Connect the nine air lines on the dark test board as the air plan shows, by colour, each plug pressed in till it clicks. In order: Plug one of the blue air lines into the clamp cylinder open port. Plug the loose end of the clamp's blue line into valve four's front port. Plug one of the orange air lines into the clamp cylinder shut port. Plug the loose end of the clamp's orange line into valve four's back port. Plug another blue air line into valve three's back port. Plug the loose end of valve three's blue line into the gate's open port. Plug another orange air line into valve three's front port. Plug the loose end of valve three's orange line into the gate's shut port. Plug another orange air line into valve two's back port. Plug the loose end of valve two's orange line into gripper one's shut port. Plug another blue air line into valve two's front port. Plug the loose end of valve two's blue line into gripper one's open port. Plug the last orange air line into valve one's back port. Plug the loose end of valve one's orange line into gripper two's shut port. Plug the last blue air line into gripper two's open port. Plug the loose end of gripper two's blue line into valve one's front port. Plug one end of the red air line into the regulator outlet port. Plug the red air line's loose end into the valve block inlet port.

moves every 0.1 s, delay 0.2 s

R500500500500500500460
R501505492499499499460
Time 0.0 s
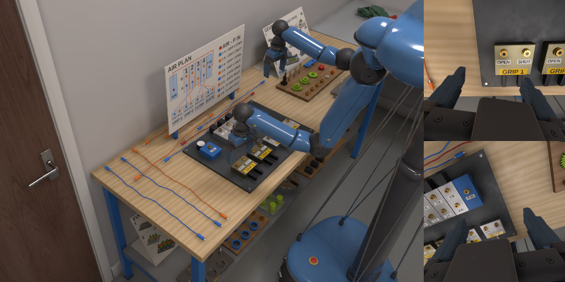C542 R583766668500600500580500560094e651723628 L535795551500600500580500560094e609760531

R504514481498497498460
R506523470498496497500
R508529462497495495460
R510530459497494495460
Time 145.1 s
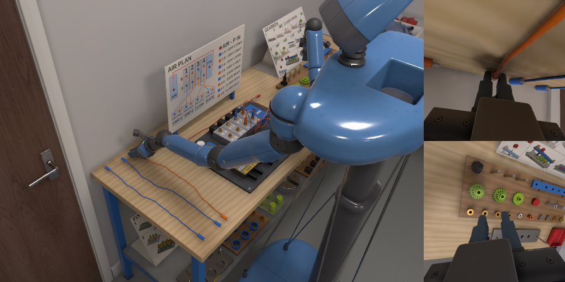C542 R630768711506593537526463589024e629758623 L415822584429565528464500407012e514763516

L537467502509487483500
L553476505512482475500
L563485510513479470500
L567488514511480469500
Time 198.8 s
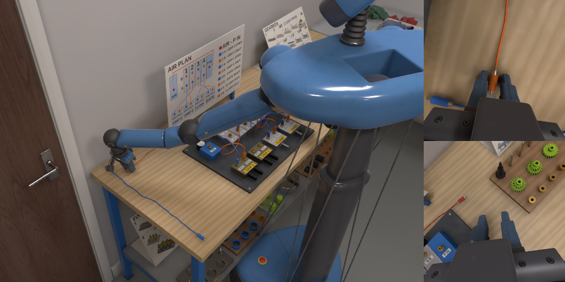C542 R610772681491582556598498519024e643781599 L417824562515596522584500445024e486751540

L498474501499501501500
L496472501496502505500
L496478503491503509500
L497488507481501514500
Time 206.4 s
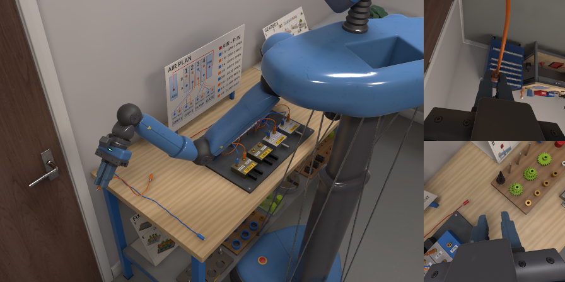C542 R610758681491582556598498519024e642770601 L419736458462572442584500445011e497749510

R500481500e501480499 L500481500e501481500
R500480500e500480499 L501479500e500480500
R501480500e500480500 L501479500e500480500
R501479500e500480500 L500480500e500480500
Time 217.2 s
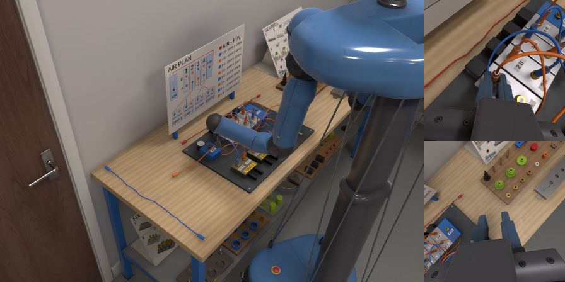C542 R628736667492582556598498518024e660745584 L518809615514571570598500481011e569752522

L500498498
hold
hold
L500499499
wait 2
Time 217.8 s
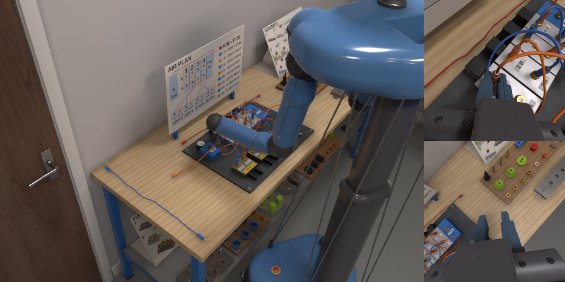C542 R628736667492582556598498518024e660744584 L518809615513571569598500481011e569752522

hold
L500499499500500500513
hold
hold
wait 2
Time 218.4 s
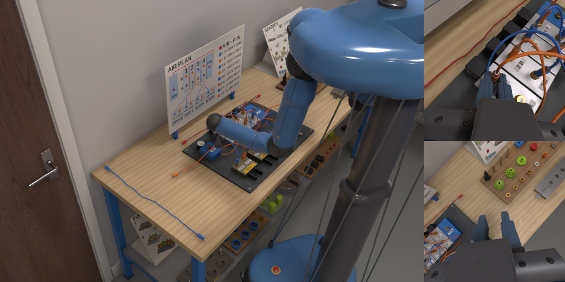C542 R628736667492582556598498518024e660744584 L518809615513571570598500481011e569752523

hold
L500496497
L498486489
L495474481
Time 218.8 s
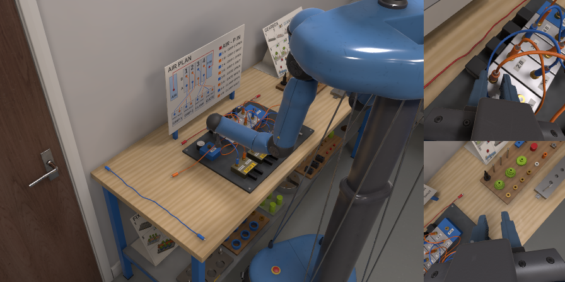C542 R628736667492582556598498518024e660744584 L518808615513571569598500481024e569752522

L495463477
L496454479500501500500
L498447484498502500500
L497449490492504503500
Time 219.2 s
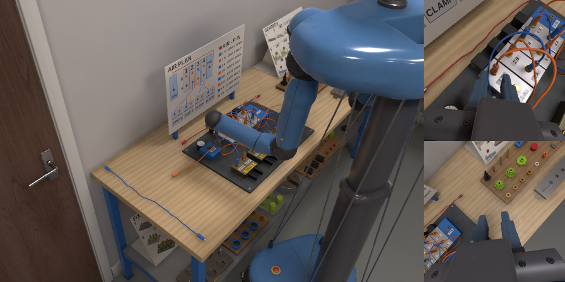C542 R628736667492582556598498518024e660744584 L516798608513571570598501481024e572752519

L493466495480508509500
L489486495471510514500
L482502491468510516500
L475513482467510517500
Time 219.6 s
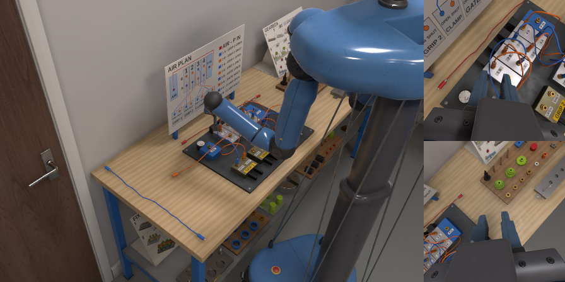C542 R628736667492582556598498518024e660744584 L514778602512581558597504474024e569752522

L470522472466510516500
L467528463466511515500
L466531456466510514500
L466530454466508514500
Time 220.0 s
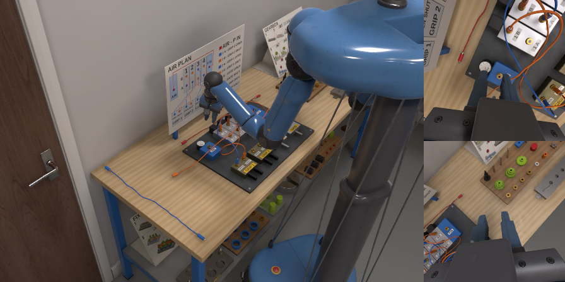C542 R628736667492582556598498518024e660744584 L504783595495599512590510457024e560750533

L467526456468506514500
L469521462471505514500
L472517469475504514500
L475516476480504514500
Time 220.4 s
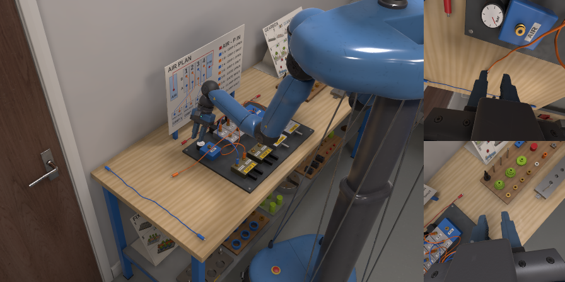C542 R628736667492582556598498518024e660744584 L489796576474590466582502443024e558748537

L480518482485504512500
L485520487490503508500
L491519491495502504500
L496515495
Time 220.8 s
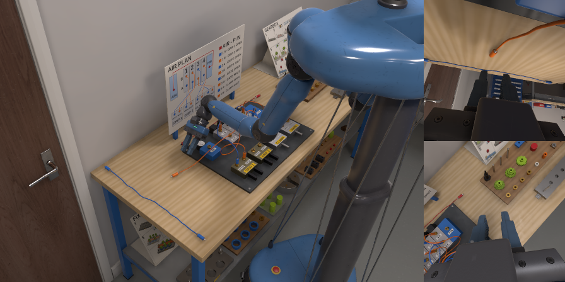C542 R628736667492582556598498518024e660744584 L478803565456569443579500438024e556747539

L499508498500501501500
hold
hold
hold
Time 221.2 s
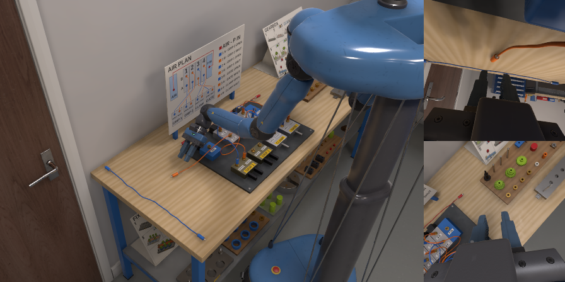C542 R628736667492582556598498518024e660744584 L475810562452564440578500437024e554747541

L494504494500507500500
L487509487500513500500
L485511484500514500500
L486511484500513500500
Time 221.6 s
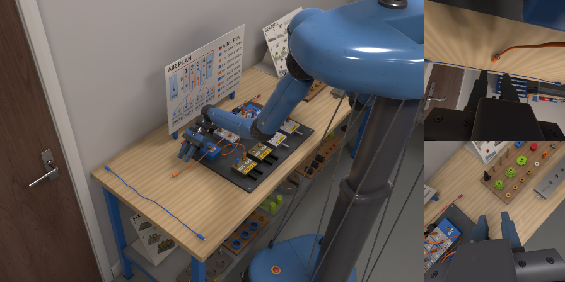C542 R628736667492582556598498518024e660744584 L474810561449564443575500434024e555747539

L488513484500509500500
L490515486500505500500
L492515491
L494515494
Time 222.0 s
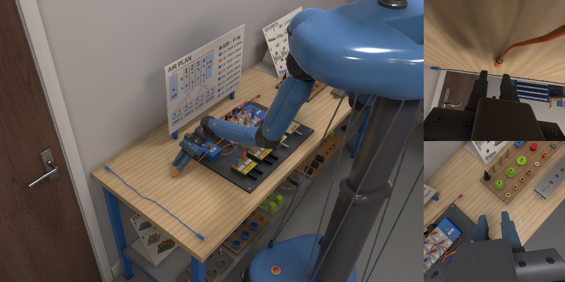C542 R628736667492582556598498518024e660744584 L468816554440564452562499421024e559750532

L497512497
L499507498
L500503499
hold
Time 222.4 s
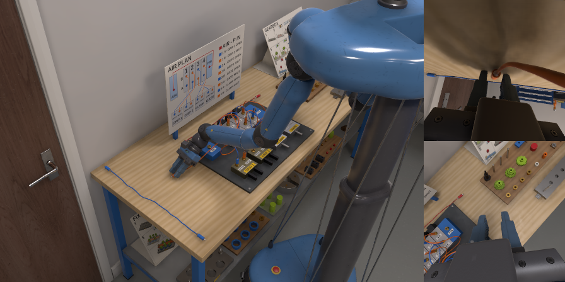C542 R628736667492582556598498518024e660744584 L465822551439564453560499420024e557749533

hold
hold
L500503499501500499476
hold
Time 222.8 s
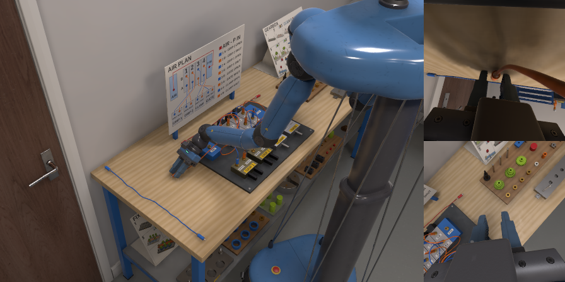C542 R629736667492582556598498518024e660744584 L465822551439564454560500420024e556749533

L500503499
hold
hold
L499503500500500500500
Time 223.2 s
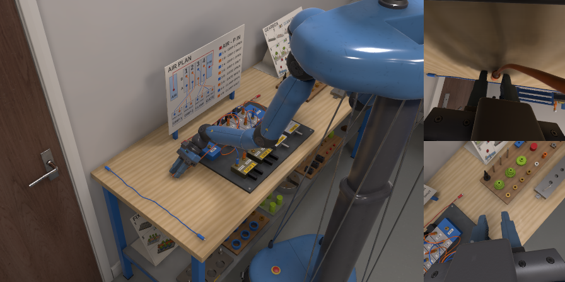C542 R629736667492582556598498518024e660744584 L465822551439564454560500420024e556749533

hold
hold
hold
hold
